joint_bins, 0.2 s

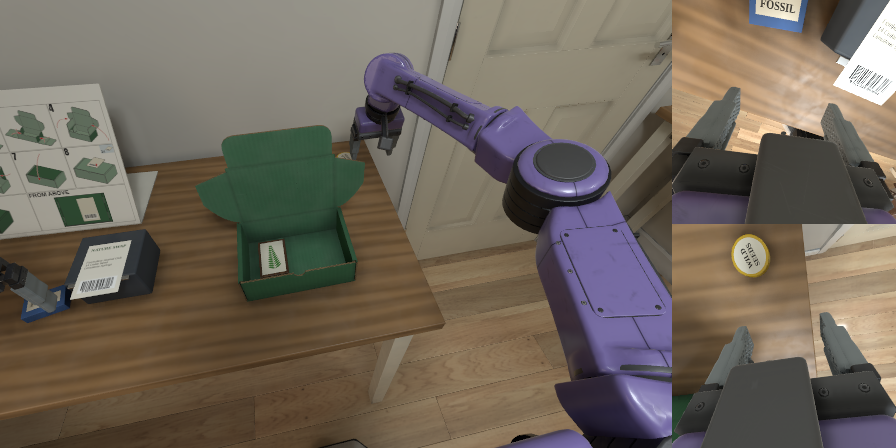R joints 99 21 75 44 -56 -87 47, 727 -228 105, 28 0 -96, 1 -100 0, 76. L joints 131 85 56 110 -46 -116 75, 435 424 115, 1 -1 -100, 21 -98 1, 93. Torso joints 657. Base. Camera 126 -15 570, 64 -13 -76, -21 -98 0

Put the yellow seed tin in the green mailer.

128 128 128 128 128 128 128 207 130 133 127 124 127 125 124 251 128 128 128 128
